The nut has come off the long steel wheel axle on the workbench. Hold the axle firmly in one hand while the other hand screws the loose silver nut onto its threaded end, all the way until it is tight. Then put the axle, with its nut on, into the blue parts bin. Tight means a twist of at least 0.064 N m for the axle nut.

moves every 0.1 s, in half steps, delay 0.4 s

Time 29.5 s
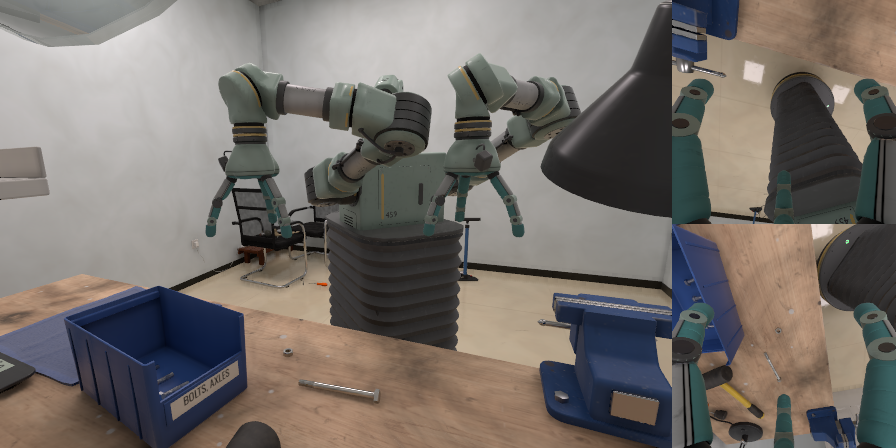C512 R462531407500600500595500532142t500418647i571541647m429541647e529487407 L558532399500600500406500467142t500582647i571459647m429459647e616481439

R502498504 L502498504
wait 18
R501492502 L502494504
R501484502e502492499 L502484504e499490498
R502470504e502478499 L502470504e499476498
R502456504e502464499 L502456504e499460498
R502444504e503452501 L502444504e497450499
R502434504e501444502 L502436504e496444500
R502434504e501444502 L501436502e496444500
R502440504e502448499 L499440503e497448499
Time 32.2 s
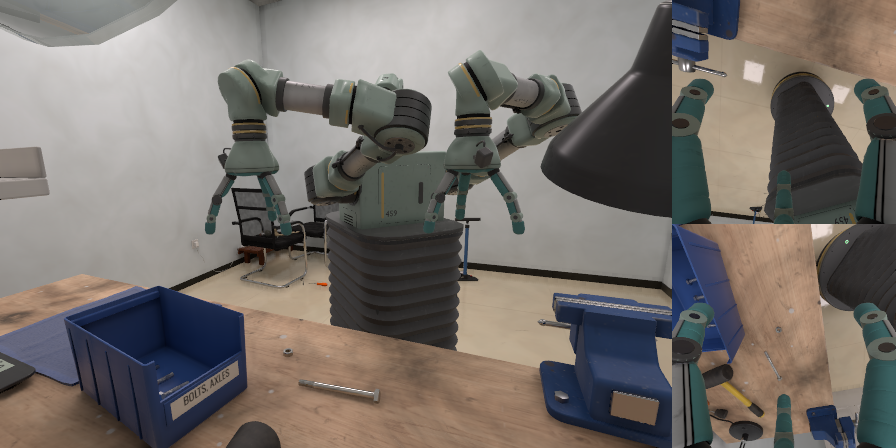C512 R462528407500600500595500532142t500418647i571541647m429541647e529483407 L558529399500600500406500467142t500582647i571459647m429459647e616477439

R501444502e502452499 L502444504e499450498
R501446502e502454499 L502446504e499450498
R501448502e501456497 L502450504e499452498
R502448504e501456497 L502448504e499452498
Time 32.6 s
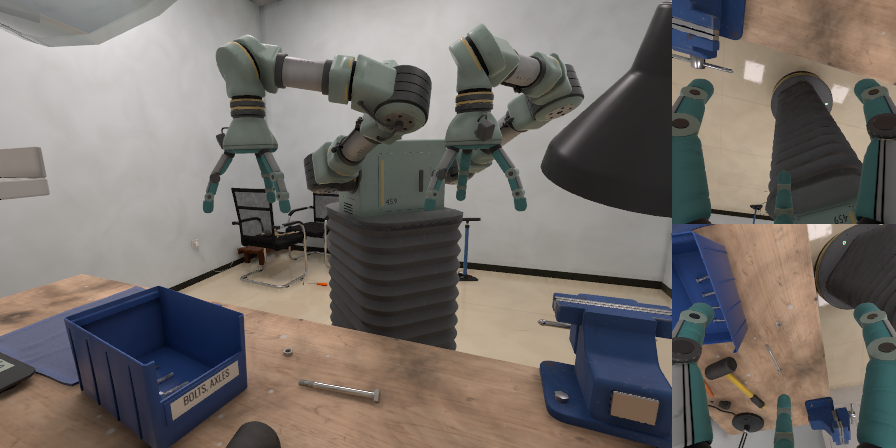C512 R462518407500600500595500532142t500418647i571541647m429541647e529475408 L558520399500600500406500467142t500582647i571459647m429459647e615469440

R502446504e502454499 L502448504e499452498
R502446504e502454499 L502446504e499452498
R502448504e504456498 L502448504e499454498
R502448504e504456498 L502448504e499454498
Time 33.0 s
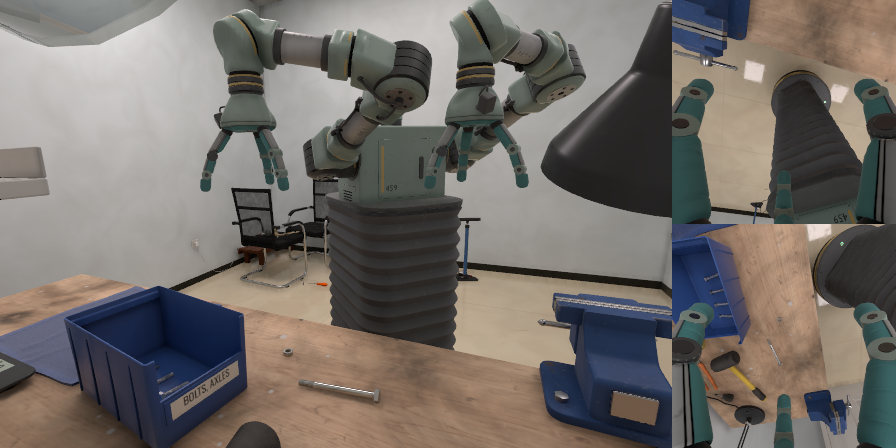C512 R462509406500600500595500532142t500418647i571541647m429541647e529466408 L558510399500600500406500467142t500582647i571459647m429459647e615460440

R502450504e503458496 L502450504e499454498
R502448504e502456499 L502448504e499452498
R502450504e503458496 L502452504e499454498
R500458504e502464495 L502460504e502462495
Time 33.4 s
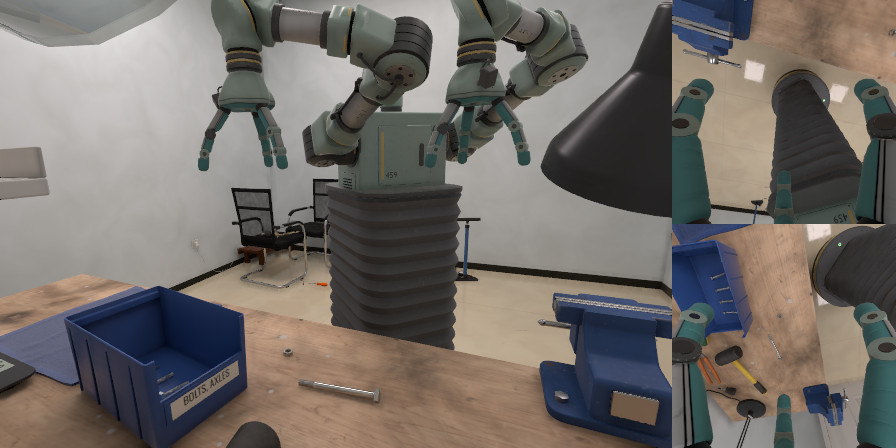C512 R462500406500600500595500532142t500418647i571541647m429541647e529457408 L558502399500600500406500467142t500582647i571459647m429459647e615451440

R500472504e502478495 L502474504e502474495
hold
hold
hold
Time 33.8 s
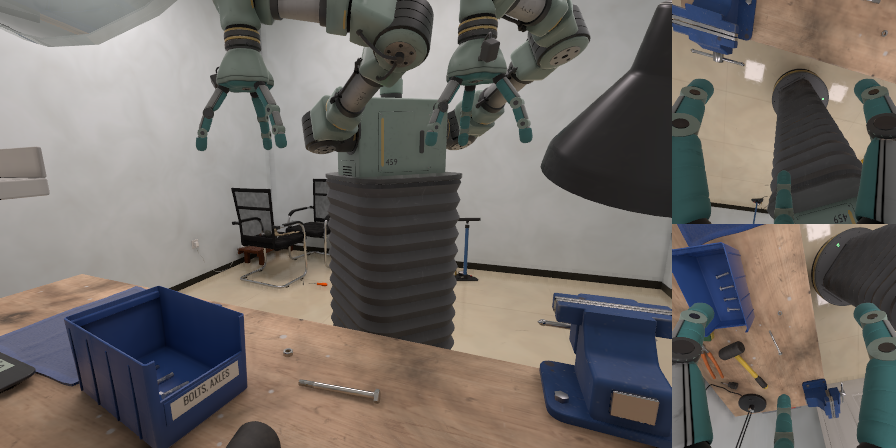C512 R462491407500600500595500533142t500418647i571541647m429541647e529447408 L558492399500600500406500467142t500582647i571459647m429459647e616441440

hold
R502494504
hold
hold
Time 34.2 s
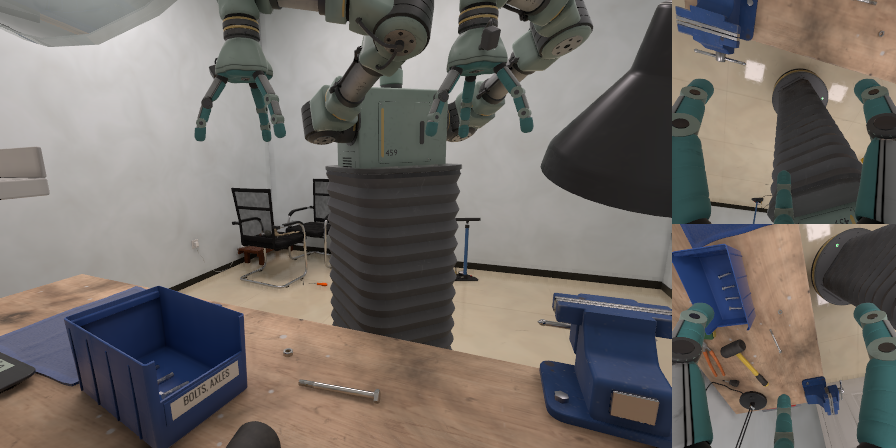C512 R462489407500600500595500532142t500418647i571541647m429541647e529445407 L558490399500600500406500467142t500582647i571459647m429459647e616439439

R500496504
R496494506501500502500
R490494511503502505500
R483490515505504506500e494520487
R478488519506504508500e488526484
R474486524509504509500e482530480
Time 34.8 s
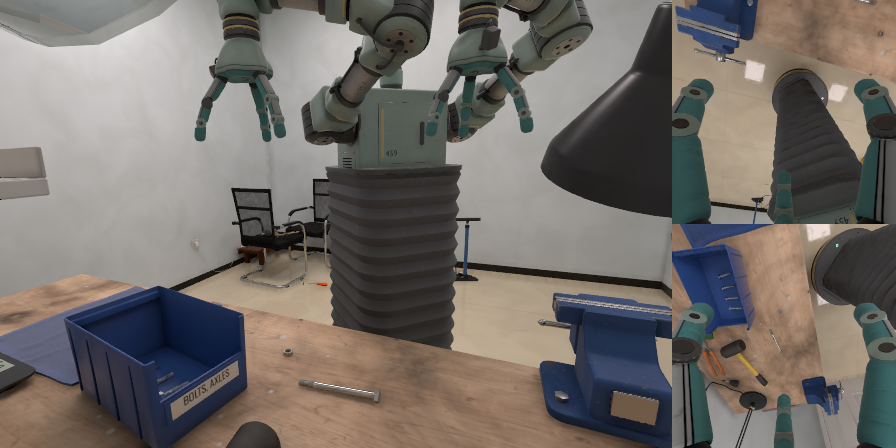C512 R462489407500600500595500532142t500418647i571541647m429541647e529445407 L558490399500600500406500467142t500582647i571459647m429459647e616439439

R469484528511506513500e482534480
R466480532511506515500e478538477
R464476535515508517500e475542476
R464472540516508519500e470548474
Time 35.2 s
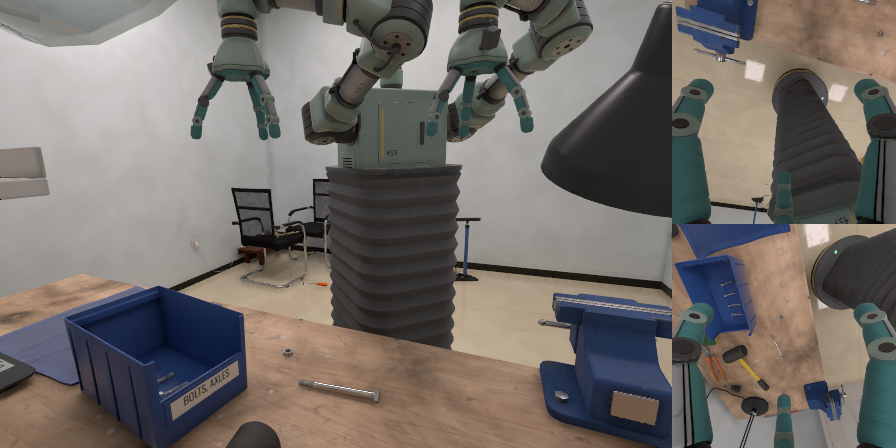C512 R458488409496600503595503531142t500418647i571541647m429541647e527448405 L558490399500600500406500467142t500582647i571459647m429459647e616439439

R463468542519510522500e466552474
R464464546522510523500e461558474
R465458548525512524500e457562474
R470454550526512527500e456566477
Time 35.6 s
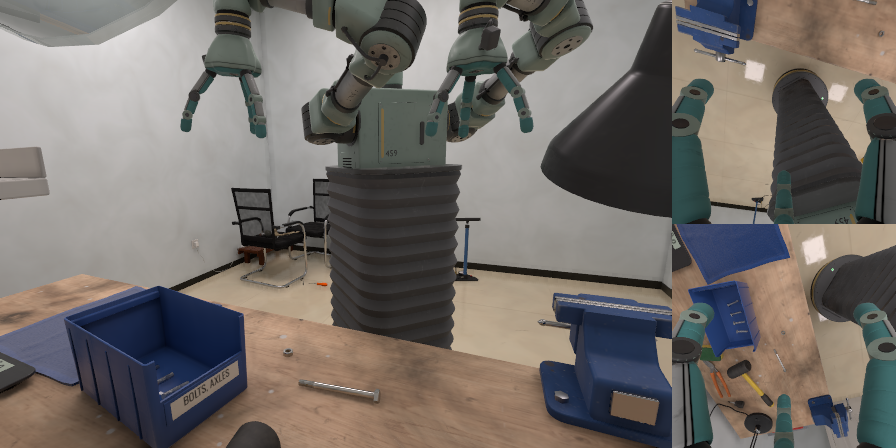C512 R453485413489599510596508528142t500418647i571541647m429541647e523453402 L558490399500600500406500467142t500582647i571459647m429459647e616439439

R475446550527514529500e449570478
R484442550531514532500e447574481
R492436548533516533500e441578484
R503434543537518536500e441582488
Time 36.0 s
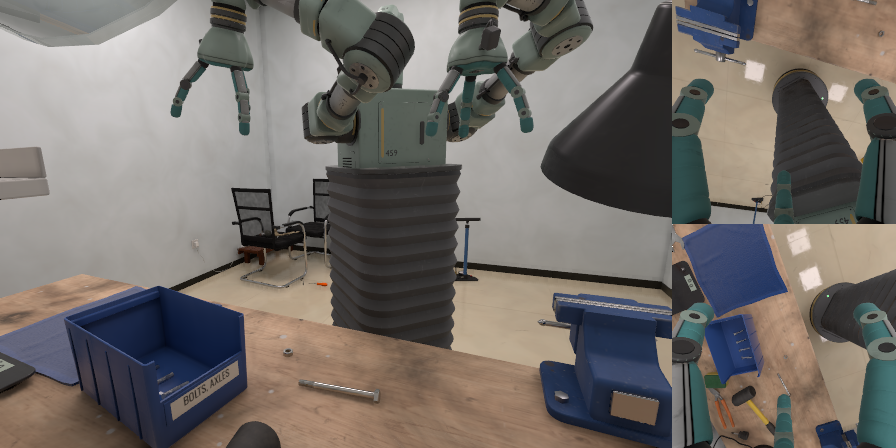C512 R446480421477595523596517524142t500418647i571541647m429541647e517461397 L558490399500600500406500467142t500582647i571459647m429459647e616439439

R514432538538518537500e437586493
R525432530539520539500e430586498
R540434523541520540500e428588503
R553440513543522544500e427588510
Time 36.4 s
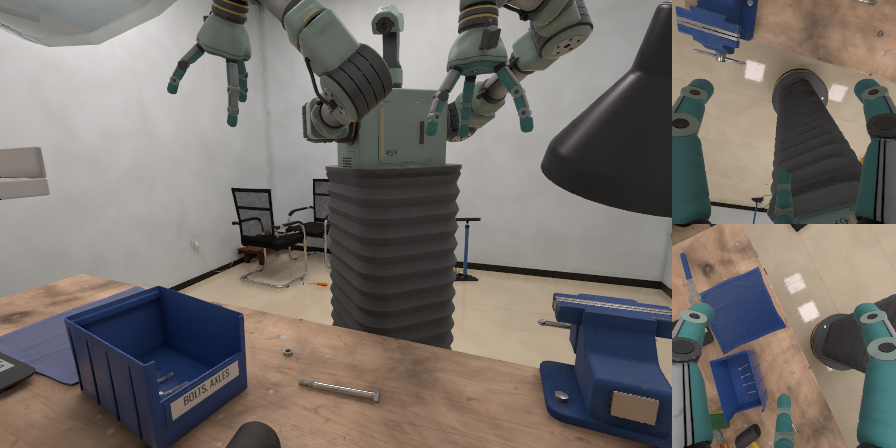C512 R442470429463583541593531520142t500418647i571541647m429541647e507473394 L558490399500600500406500467142t500582647i571459647m429459647e616439439

R566448504546524545500e424590517
R573460494547534551500e410588525
R562472490538558562500e386578535
R532482489525584576500e366560544
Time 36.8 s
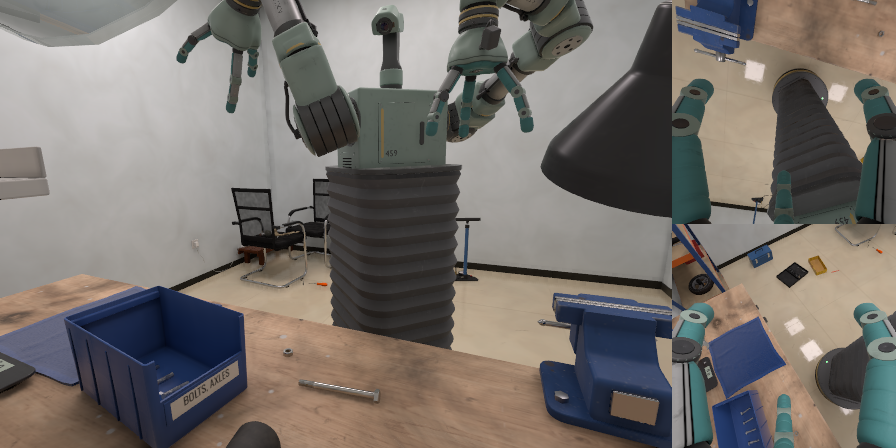C512 R445458435452561563586548519142t500418647i571541647m429541647e494487393 L558490399500600500406500467142t500582647i571459647m429459647e616439439

R517484490518602593500e358536550
R548480484525612608500e368522554
R613484462537618615500e391512550
R671502427545622614500e411504547
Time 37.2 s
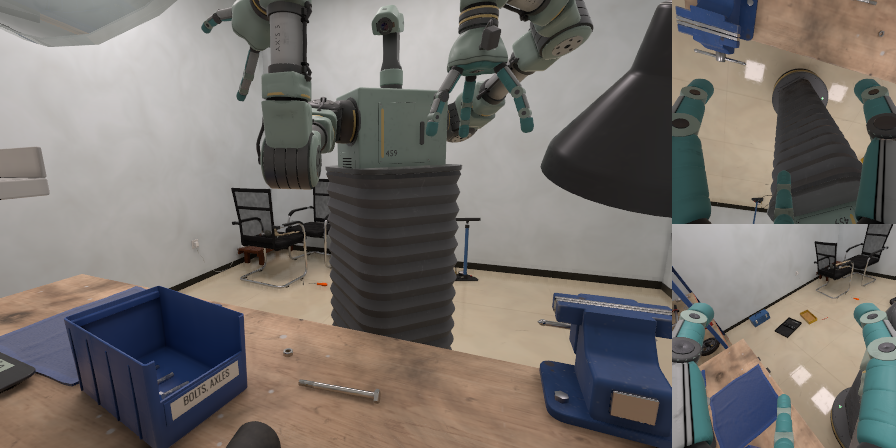C512 R456450435454526585572567519142t500418647i571541647m429541647e478502397 L559490399500600500406500467142t500582647i571459647m429459647e616439439

R693534388545624603500e427498542
R680560363528624582500e439488534
R654574353493614554500e450470521
R631572362448590531500e470446501
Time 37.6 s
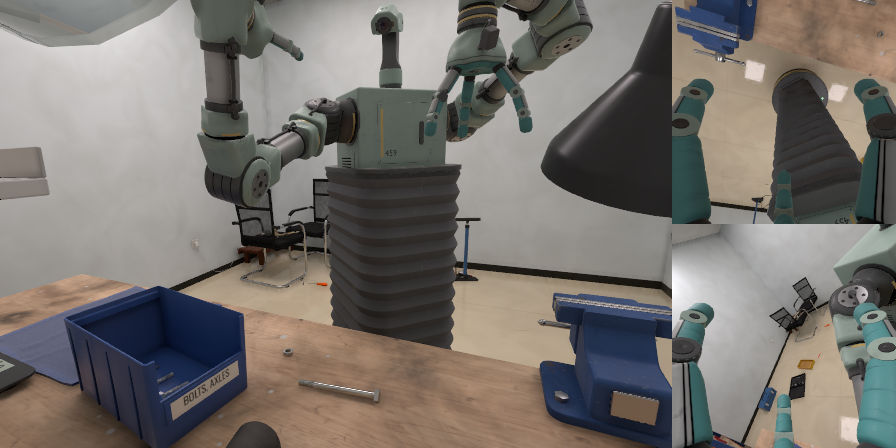C512 R466446431509499600524597499142t500418647i571541647m429541647e454508406 L558490399500600500406500467142t500582647i571459647m429459647e616439439

R612562378413562522500e489430485
R594556386393540522500e499420479
R571552389385526528500e501418479
R548548386383514534500e501420484
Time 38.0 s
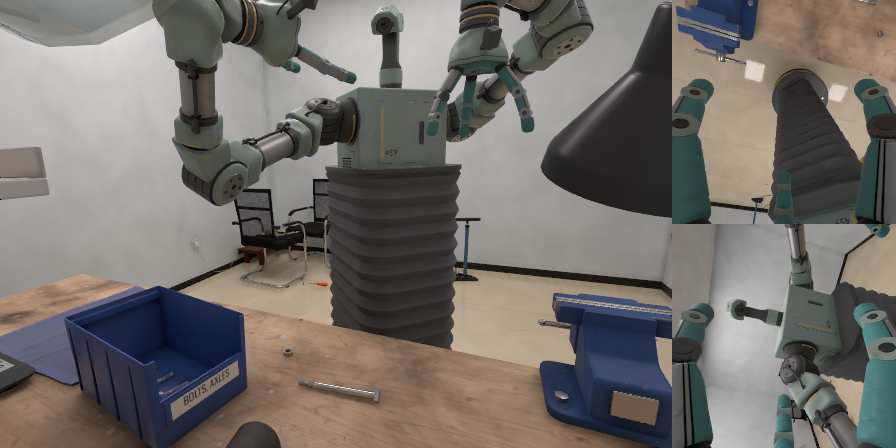C512 R499455409573504568477595519142t500418647i571541647m429541647e442506412 L559490399500600500406500467142t500582647i571459647m429459647e616439440

R528542396392504538500e501426488
R518540422415492541500e503436492
R516542455443482538500e510444489
R516546481465476539500e514450487 L500498504
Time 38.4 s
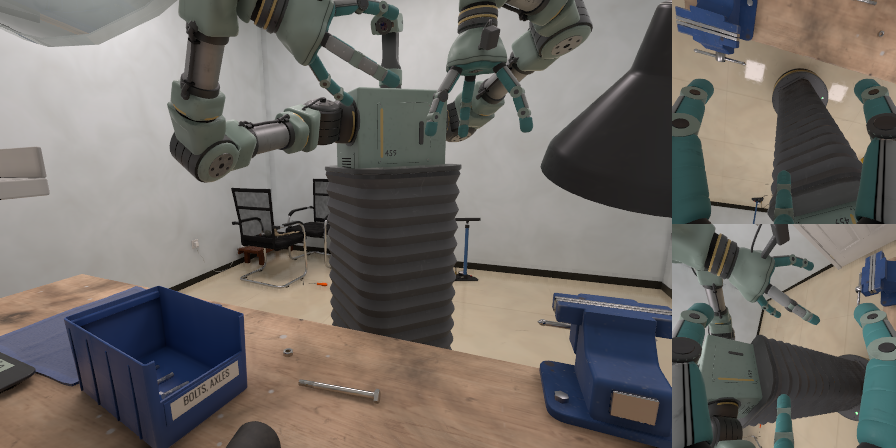C512 R516468386586542529464590476142t500418647i571541647m429541647e440493410 L558490399500600500406500467142t500582647i571459647m429459647e616439439

R512548492478476537500e515454489 Le495504498
R506546495484478536500e517452490
R497544495485478534500e511456495
R490544494487478533500e513458494
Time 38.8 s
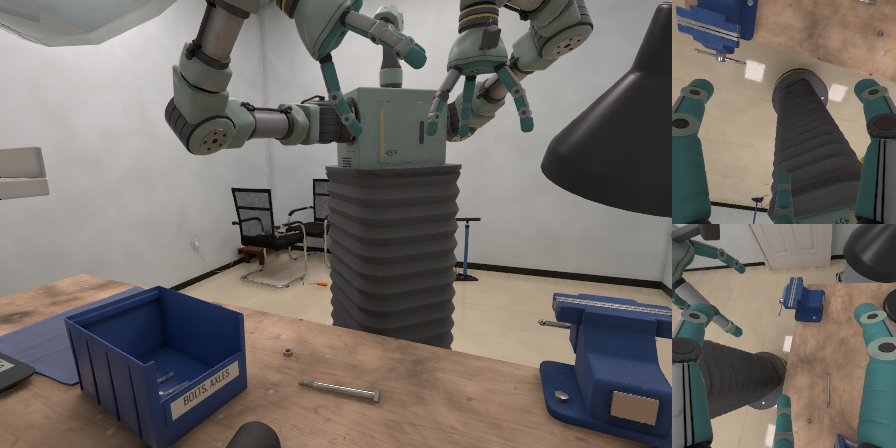C512 R520478369571571500448553433142t500418647i571541647m429541647e441480408 L558490399500600500406500467142t500582647i571459647m429459647e616439439

R482540495487480533500e510458497
R478536495489482532500e512462497
R472534493490484531500e509462500
R470530492492484530500e509466500
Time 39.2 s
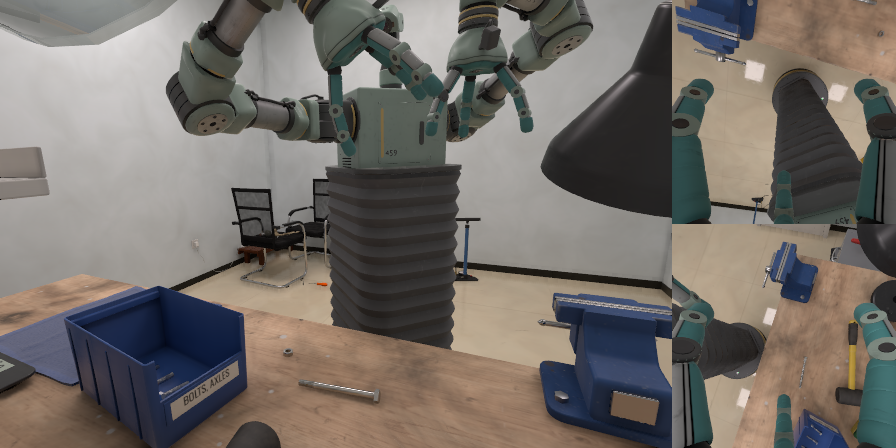C512 R520487367554584501448534422142t500418647i571541647m429541647e443472407 L558490399500600500406500467142t500582647i571459647m429459647e616439440

R466526494493484528500e507466501
R464524495495486527500e507470501
R462520494496488524500e507470501
R463518496498488523500e509472500
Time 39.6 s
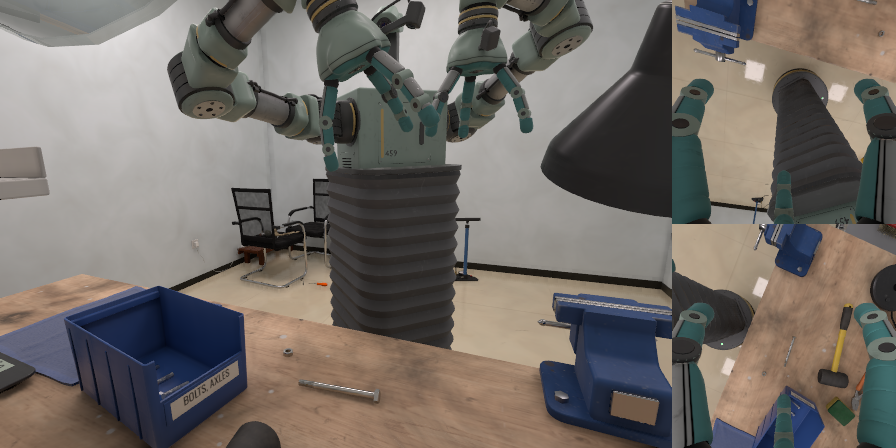C512 R516494366539592500452521415142t500418647i571541647m429541647e443467407 L558490399500600500406500467142t500582647i571459647m429459647e616439440

R463514496497490521500e507474501
R463512498499490521500e507478501
R466510499498492519500e505480502
R469508499499492516500e505482502
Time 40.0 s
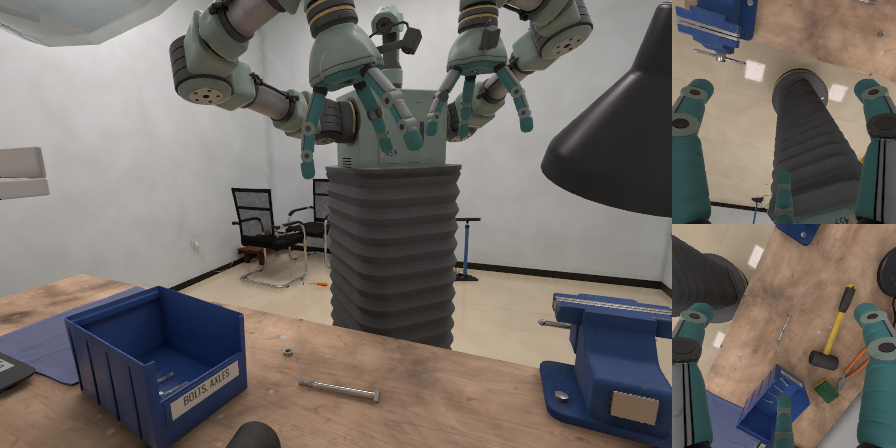C512 R509499364523597500457510410142t500418647i571541647m429541647e444461408 L558490399500600500406500467142t500582647i571459647m429459647e616439440

R471506500498494514500e504484503
R473504500500494513500e505486502
R478502500499496512500e506488499
R483500501500496509500e506490499
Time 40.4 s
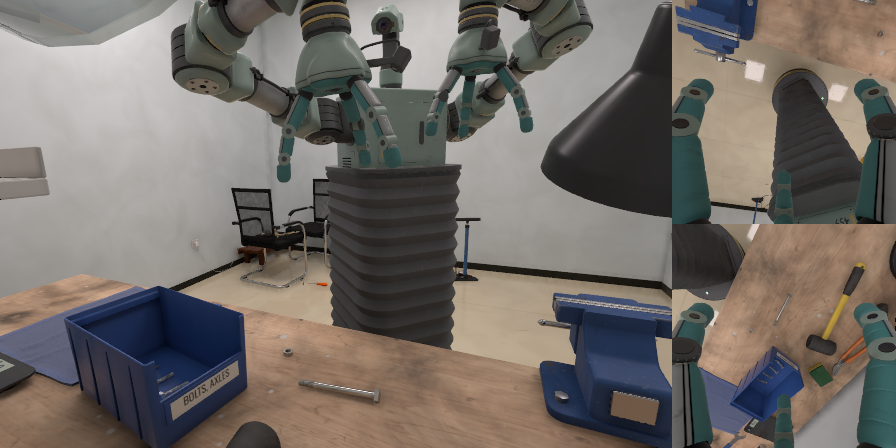C512 R501502362510600500462504408142t500418647i571541647m429541647e444456409 L558490399500600500406500467142t500582647i571459647m429459647e616439440

R487500502
R491500504500498504500
R495498503
hold
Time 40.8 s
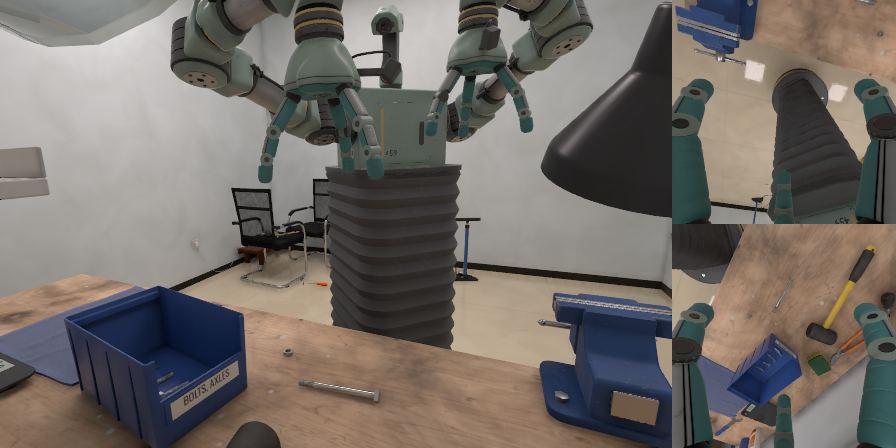C512 R496504362503600500465501406142t500418647i571541647m429541647e444454410 L558490399500600500406500467142t500582647i571459647m429459647e616439440

hold
hold
hold
hold
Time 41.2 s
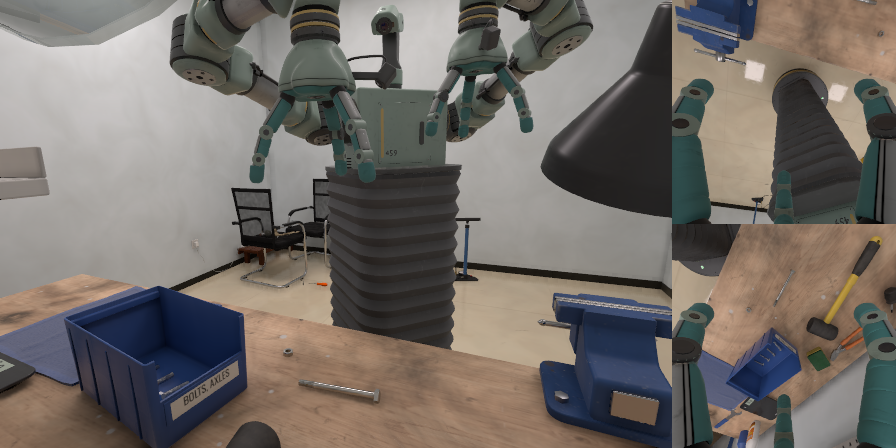C512 R494504362500600500466500406142t500418647i571541647m429541647e443454410 L558490399500600500406500467142t500582647i571459647m429459647e616439440

R503494505
R503494507
R503494507
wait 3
R502530504t500507500i494496500m506496500 L495510498495500518500t500492500i493504500m507504500
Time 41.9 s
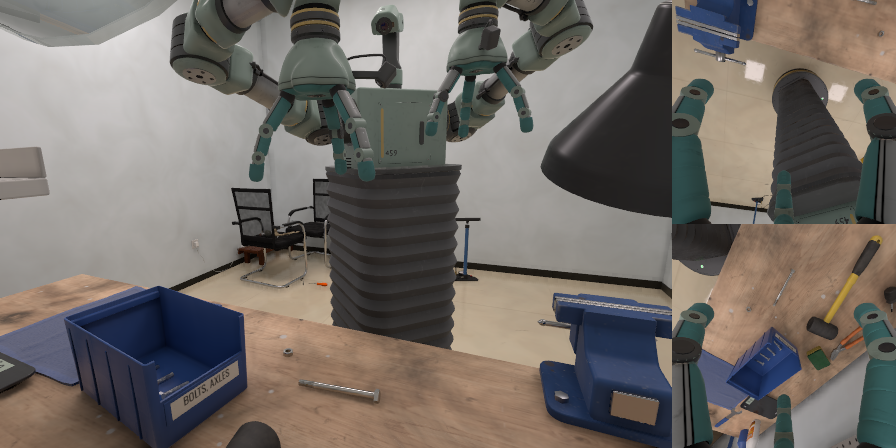C512 R494504362500600500466500406142t500418647i571541647m429541647e443453410 L558490399500600500406500467142t500582647i571459647m429459647e616439440

R502566504t500512500i490494500m510494500 L485524492490502536500t500488500i489506500m511506500
R502604504t500511500i490494500m510494500 L477540484486504553500t500489500i490506500m510506500
R502624504t500509499i491495499m509495499 L474548479483504561500t500491500i491505500m509505500
R502634504t500506500i491495500m509495500 L472552478482504569500t500494500i490506500m510506500
R500638504t500505500i490495500m510495500 L468552480483504570500t500495500i490506500m510506500
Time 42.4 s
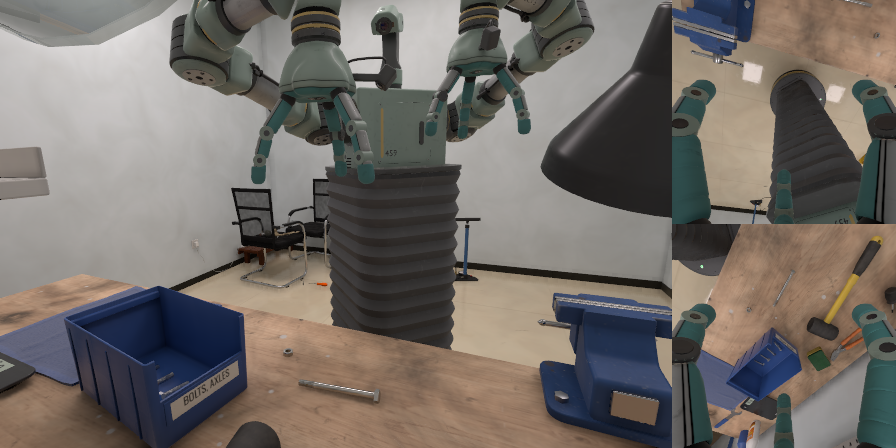C512 R494508362500600500466500406134t500425647i565537647m435537647e443456410 L557492399492600498406492468133t500575647i565463647m435463647e620443439

R500638504t500506500i490494500m510494500 L466552481481504571500t500495500i491505500m509505500
R498638505t500507500i490494500m510494500 L466554481480502569500t500493500i490506500m510506500e541684520
R501636506t500508500i490494500m510494500 L467556478480502569500t500492500i490506500m510506500
R500636504t500508500i490494499m510494499 L467556478480502569500t500492499i490506499m510506499
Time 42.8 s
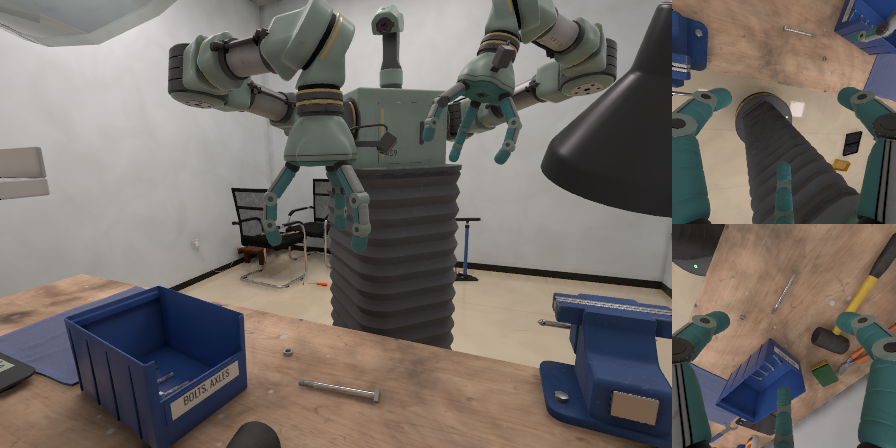C512 R495531362500600500466500406110t500435647i554531647m446531647e441467409 L551501394455589489416454473108t500565647i553470647m447470647e634466438

R502636504t500508500i490494495m510494495 L466558476478502570500t500492499i490506494m510506494
R500634504t500508500i490494491m510494491 L465558477478502570500t500491500i490506490m510506490
R502614504t500508500i488493487m511494487 L463558478478502570500t500491500i489506487m511506487
R500588504t500511495i490494490m510494490 L464556480480500569500t500488495i490506491m510506491
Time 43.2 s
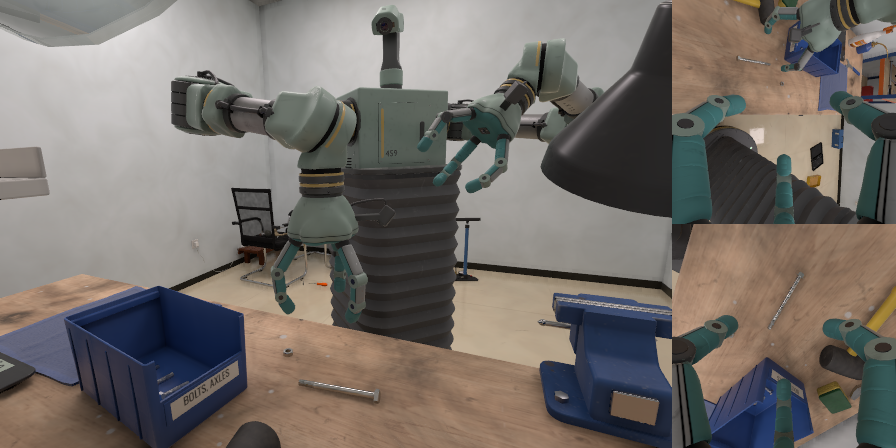C512 R494555362500600500466500406086t500444647i542524647m458524647e442480407 L543510390423561481442421482085t500556647i541476647m459476647e640497442

R500550504t500512492i491495495m510495495 L469550482482498560500t500488491i490506495m510506495
Rt500512489i497499498m503498498 L478538486487498546500t500488489i492504499m508504499
Rt500513490i495498499m505497499 L488520493491498527500t500488491
Rt500510494i497498500m503498500 L496508500t500491495
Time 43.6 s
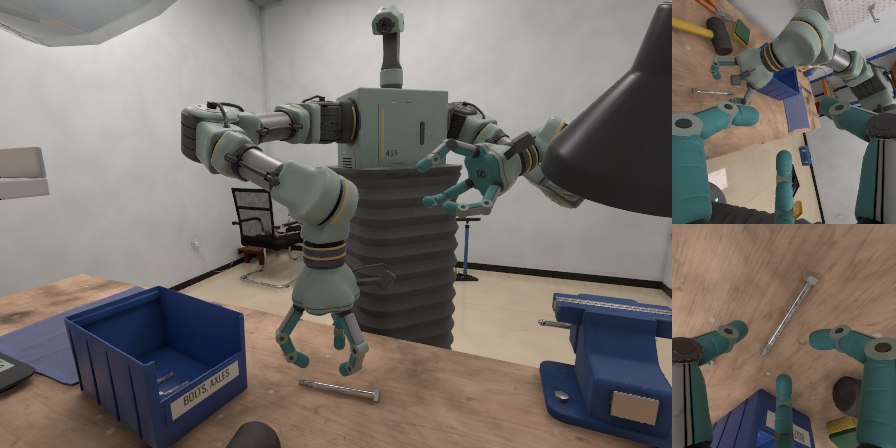C512 R494575362500600500466500406060t500453647i529516636m471517636e445489406 L537517385406527478474404492060t500547646i529483635m471483635e636520450

Rt500507497 Lt500493498
Rt500505499 Lt500495499
Rt500498501i494497497m506497497 Lt500502501i499501499m501501499
R501496502t500494501i499500500m500500499 Lt500500499i493504496m507504496
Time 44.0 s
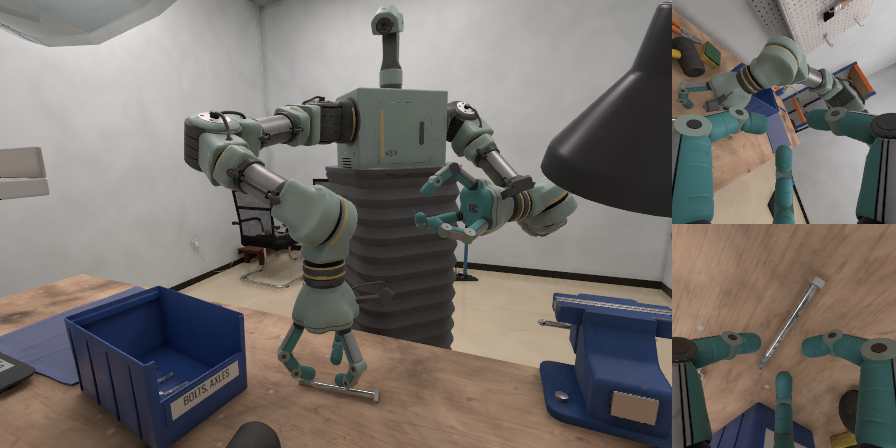C512 R494580363500600500466500406040t500469634i523513632m477513632e446492406 L533523383403501476499400500036t500530634i521488633m479488633e624539457

Rt500502500m500500499 Lt500497500i500500499m500501500
R501496502i503501501m497502501 L500494504t500496499i501499501m498499501
R500496500 L501492506
L501492506i502499501
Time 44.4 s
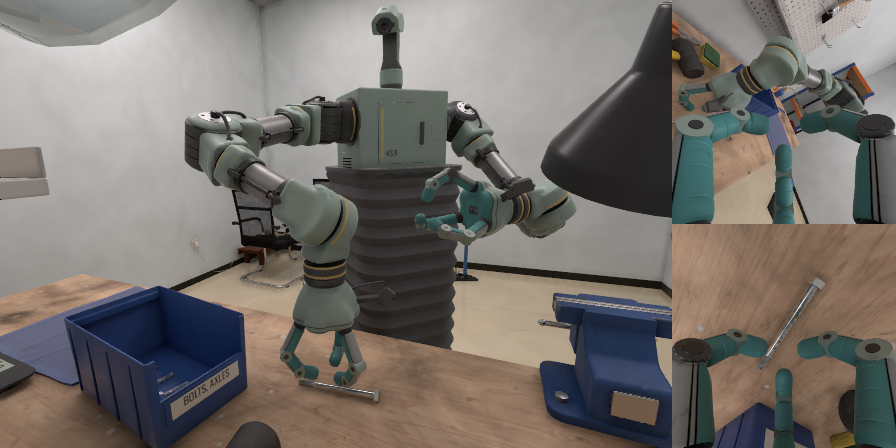C512 R494580362500600500466500406031t500471634i518511631m482510631e446492406 L533524382403500476500400500031t500527634i518489632m482489632e623540458

hold
hold
R502498504
R509510505
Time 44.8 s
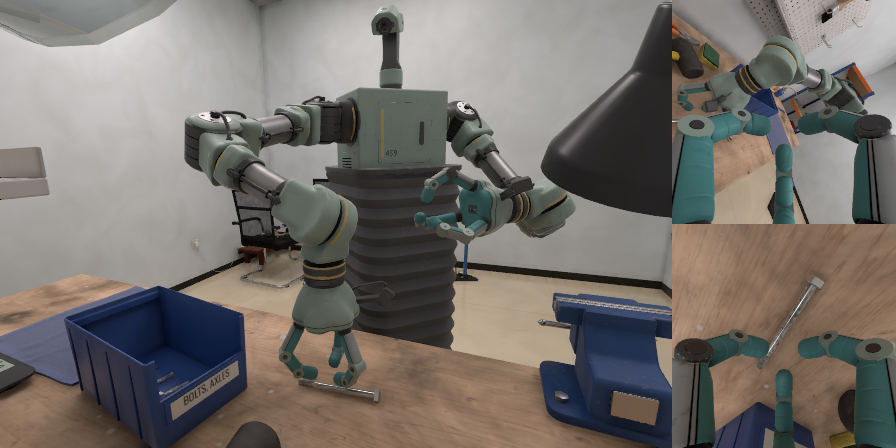C512 R494580362500600500466500406032t500476633i521512632m479512632e446492406 L533523383403500476500400500030t500523633i519488633m480488633e623540458

R515522504
R515530504
R510530502
R504524503
R502518504
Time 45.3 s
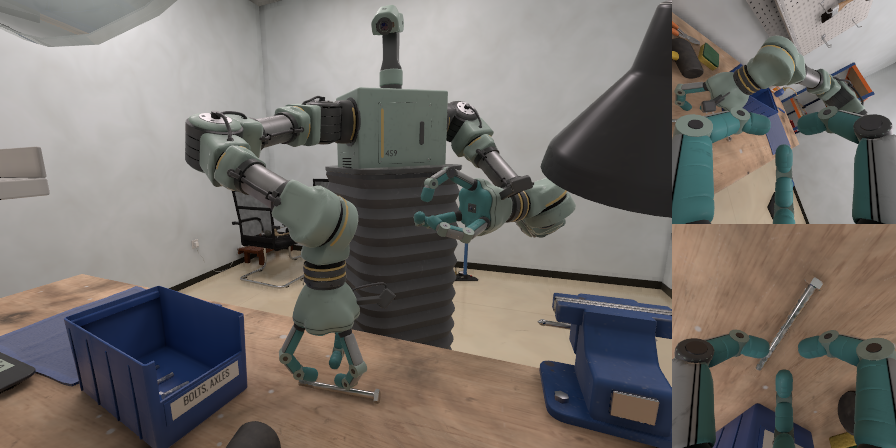C512 R495581362500600500466500406032t500476633i521512632m479512632e446492406 L533523383403500476500400500030t500523633i520488633m480488633e623539458

R500510504
hold
hold
hold
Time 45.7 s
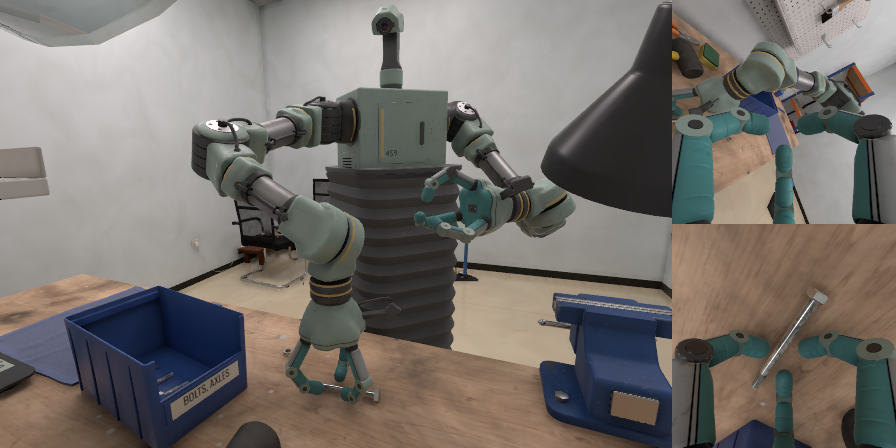C512 R496586362500600500466500406032t500476633i521512632m479512632e449496405 L533523383403500476500400500030t500523633i520488633m480488633e623539458

Rt500505499i496498500m503498500
Rm504498500
Rt500505499i496498500
Rt500503500i496498500m504498500
Rt500503500i496498500m504498500
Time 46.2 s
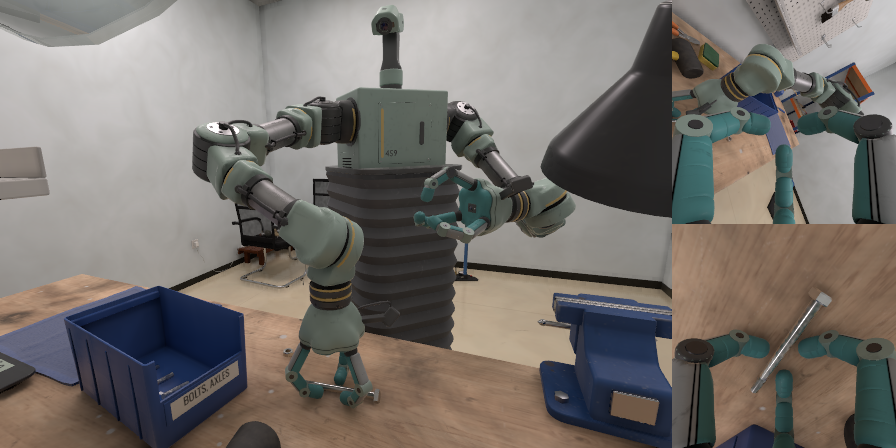C512 R496587362500600500466500406031t500477633i520511632m479512632e449497405 L533523383403500476500400500030t500523633i520488633m480488633e623539458

Ri496498500m504498500
Rt500503500i496498500m504497500
Rt500504500i496498500m504497500
Rt500504500i496498500m504497500
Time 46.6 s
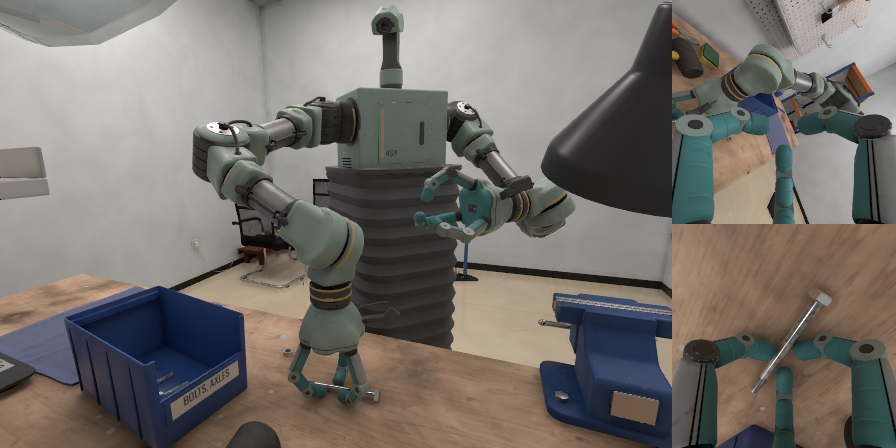C512 R496587362500600500466500406021t500482632i516509633m484510632e449497405 L533523383403500476500400500030t500523633i520488633m480488633e623539458

Rt500499500i496497500m504498500
Ri496497500m504497500
Ri495497500m504497500
R502500504i495497500m504497500
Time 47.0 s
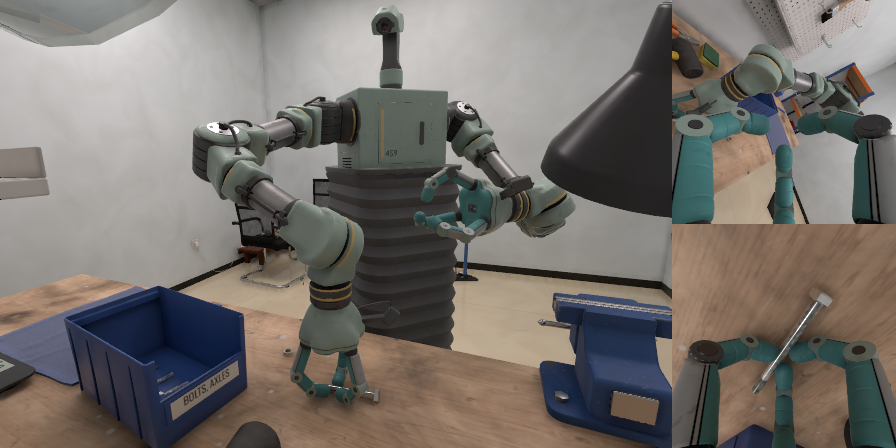C512 R496587362500600500466500406012t500485633i512507633m488507632e449497405 L533523383403500476500400500030t500523633i520488633m480488633e623539458

Ri495497499m504497500
Rt500504498i496497496m504497497
R502498504t500511494i488492488m512493489
Rt500517489i481488479m519489480
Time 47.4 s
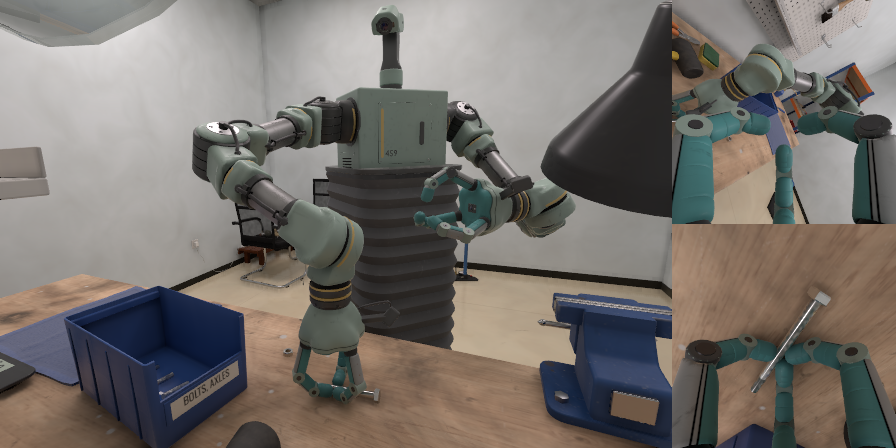C512 R496587362500600500466500406007t500483633i507505634m492505633e449497405 L533523383403500476500400500030t500523633i520488633m480488633e623539458

Rt500517488i479487478m520488479
Rt500517488
Rm520487479
hold
hold
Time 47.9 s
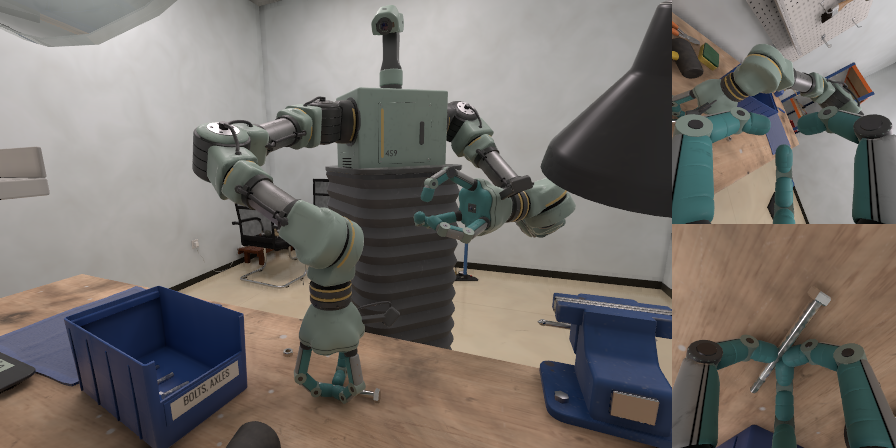C512 R496587362500600500466500406003t500485632i505504632m494504632e449497405 L533523383403500476500400500030t500523633i520488633m480488633e623539458

R501488502
R501474502501498502500
R501434502501490502500
R502394504500480500500
R505362506500470500500
R511348513500462500500 L501496506
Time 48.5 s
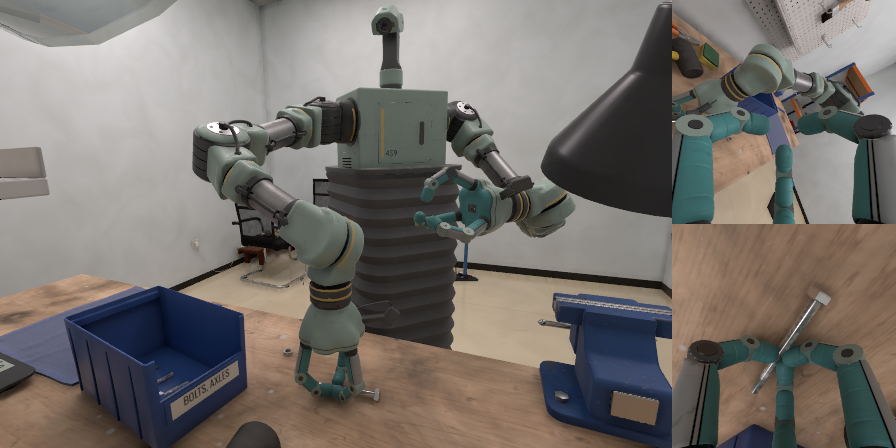C512 R496586362500600500466500406003t500486632i505504632m494505632e449496405 L533523383403500476500400500030t500523633i520488633m480488633e623539458

R519346522500458500500
R530348530500456500500
R540354541500456500500
R547360548501456502500
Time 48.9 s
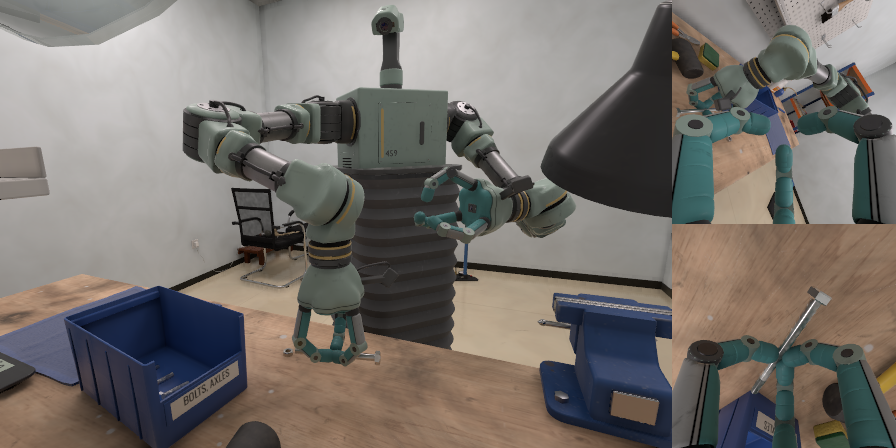C512 R496570362500600500478500402003t500486632i505504632m495505632e446488405 L533523383403500476500400500030t500523633i520488633m480488633e623539458

R559368554503458501500
R565384553503464501500
R566418541500476500500
R559456530
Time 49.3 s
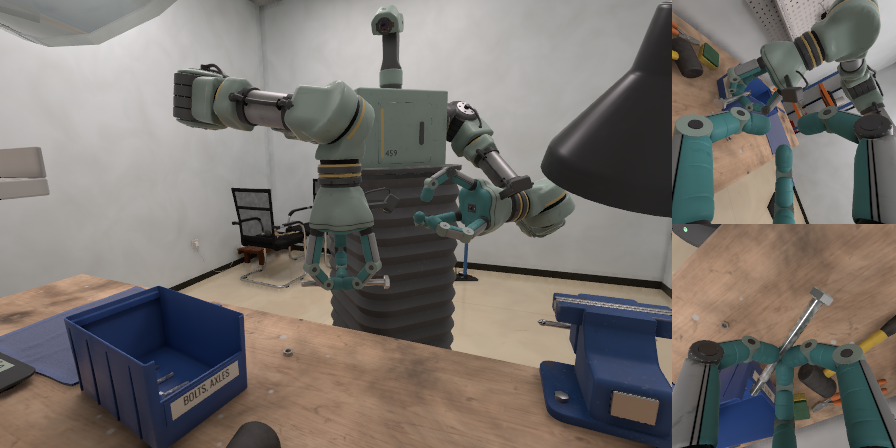C512 R502541368500600499507499400002t500486631i505504632m494504632e444471407 L533523383403500476500400500030t500523633i520488633m480488633e623540458

R539484517
hold
hold
hold
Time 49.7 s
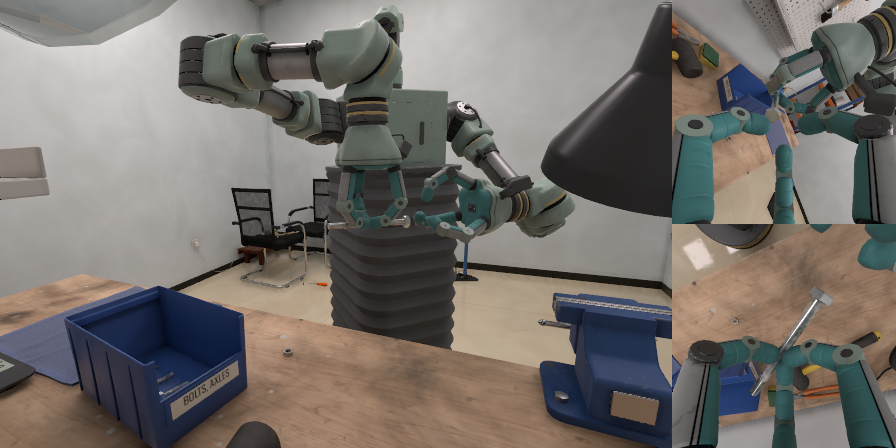C512 R512526375500600500524500403002t500486631i505504632m494504632e448463405 L533523383403500476500400500030t500523633i520488633m480488633e623540458

hold
hold
hold
R504498503
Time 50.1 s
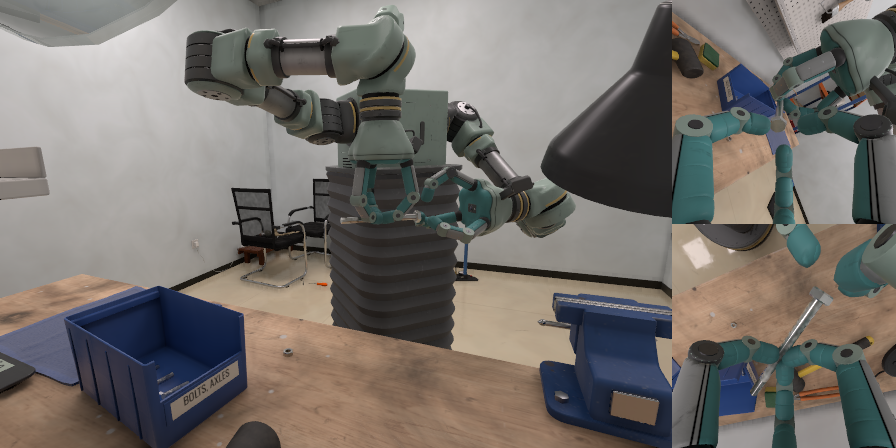C512 R515525376500600500524500403002t500486631i505504632m494504632e451462404 L533523383403500476500400500030t500523633i520488633m480488633e623540458

R504498505
hold
hold
hold
L496502500499500503500
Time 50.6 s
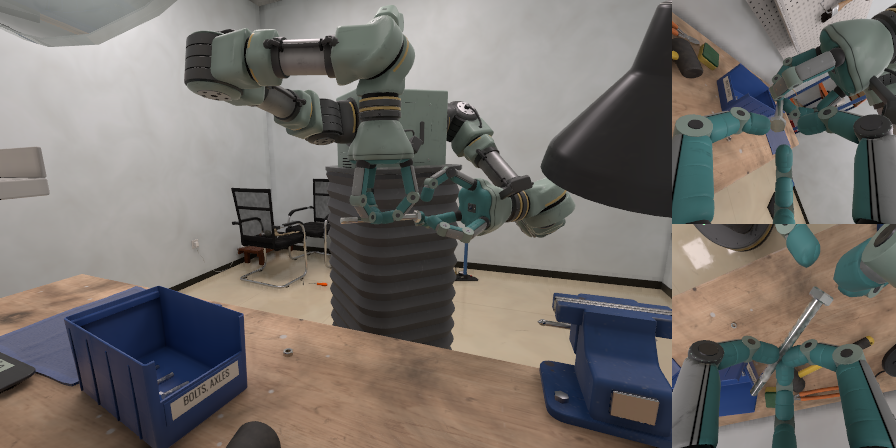C512 R516525376500600500524500403002t500486631i505504632m494504632e451462404 L533523383403500476500400500030t500523633i520488633m480488633e623540458

L487506495498500505500
L474508492498500505500
R501496502 L467502491498500505500t500497500i497502500m503502500
L468500493t500497499i497502498m503502498
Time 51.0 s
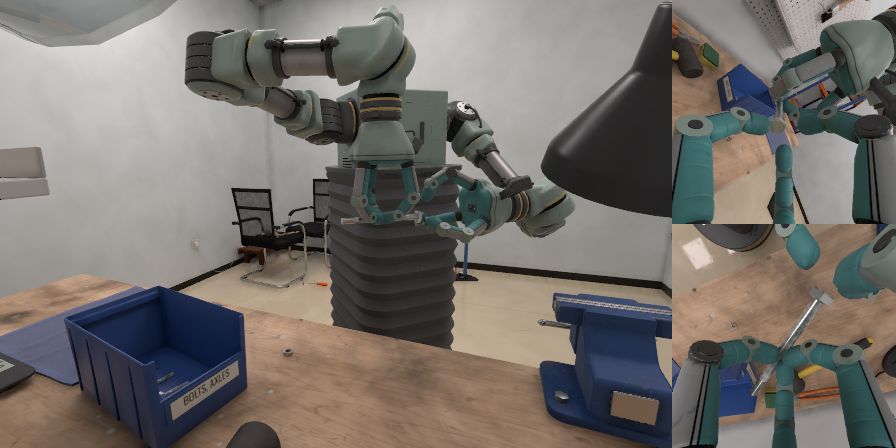C512 R516526377500600500524500403002t500486631i505504632m494504632e451462404 L533523383403500476500400500030t500523633i520488633m480488633e623540458

L471498496t500497500i498501500m503501500
L484498499t500499499i498501499m502501499
Lt500500501i500500501m500500501
Lt500499499i498501499m502501499
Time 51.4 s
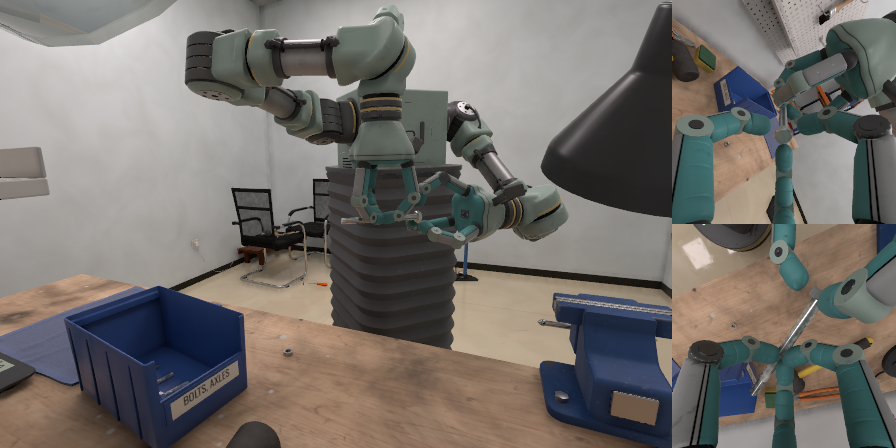C512 R516526376500600500524500403002t500486631i505504632m494504632e451462404 L528524381403497476503400501026t500521632i518489632m482489633e617541457

L502496504t500498501i498501501m502502501
Lt500496500i496502500m504502500
Lt500496501i497502501m504502501
Lt500496500i496503500m504502500
Lt500496500i496503500m504503500
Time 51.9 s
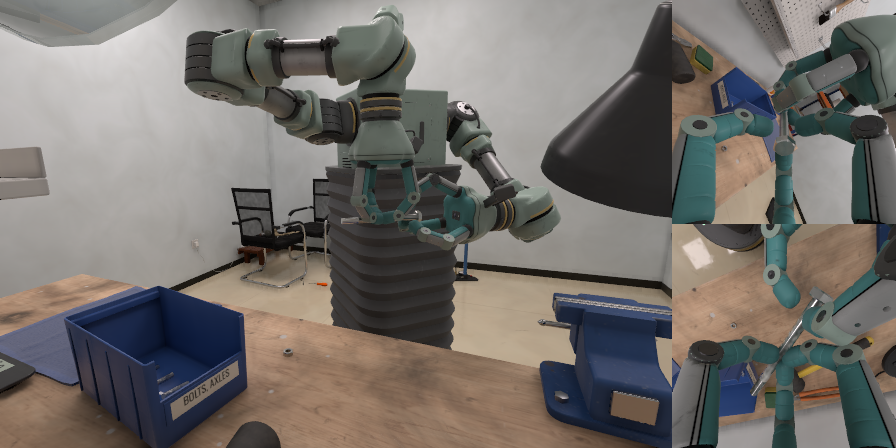C512 R516525376500600500524500403002t500486631i505504632m494504632e451462404 L526524380403497476503400501023t500520632i517490632m483490632e616541456

Lt500496500i496503500m505503500
Lt500496500i496502500
Lt500496500i496502500m505503500
Lt500500499i499500500m501501499
